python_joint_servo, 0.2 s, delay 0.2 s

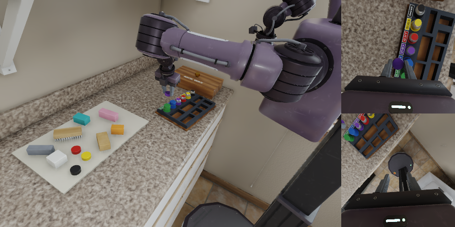R joints 151 31 -110 142 -54 41 -131, 267 -79 290, 0 0 -100, -39 -92 0, 48. L joints 93 29 -108 83 -58 9 74, 562 78 95, 9 -27 -96, -95 -31 0, 31. Torso joints 865. Base. Camera -37 670 577, 56 -59 -59, -65 -75 13
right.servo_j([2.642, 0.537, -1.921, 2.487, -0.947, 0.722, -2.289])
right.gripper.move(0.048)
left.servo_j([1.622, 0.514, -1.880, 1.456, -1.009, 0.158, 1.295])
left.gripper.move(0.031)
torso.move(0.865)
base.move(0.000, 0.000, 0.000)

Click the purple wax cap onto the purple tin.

right.servo_j([2.636, 0.533, -1.924, 2.488, -0.944, 0.713, -2.286])
left.servo_j([1.577, 0.421, -1.882, 1.477, -0.976, 0.121, 1.276])
left.gripper.move(0.000)
torso.move(0.867)
